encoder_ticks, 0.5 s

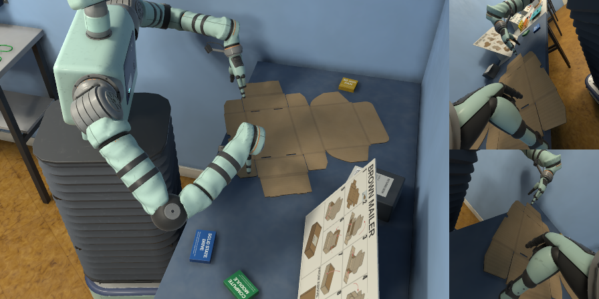R joints 37 42 -33 107 96 -86 -5, 436 -113 69, 0 0 -100, 21 98 0, 61, tips 13 -11 103, 13 89 104, 5 37 63. L joints 17 58 -18 118 99 -78 -8, 397 235 68, 0 0 -100, -41 91 0, 61, tips 13 11 103, 13 -89 104, 5 -37 63. Torso joints 258. Base. Camera 412 -1186 1173, -4 71 -70, 100 1 -4
2469,2522,1671,3269,3145,1069,1994,61,13,-11,103,13,89,104,5,37,63,2244,2707,1840,3386,3171,1159,1961,61,13,11,103,13,-89,104,5,-37,63,258,0,0,2048

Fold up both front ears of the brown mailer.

2448,2511,1668,3249,3124,1087,1960,58,13,-7,104,13,85,104,5,37,63,2229,2686,1831,3364,3148,1174,1930,58,13,7,104,13,-85,104,5,-37,63,258,0,0,2048
